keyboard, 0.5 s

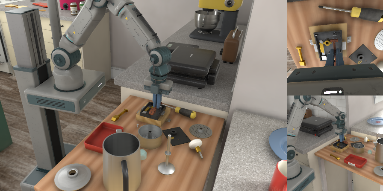R 73 576 942, -1 100 0, 91 1 -41, 5. Base. Camera 1493, 1 49 87, 100 -3 0

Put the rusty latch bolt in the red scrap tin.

> a78 r9 s55 q1 x5
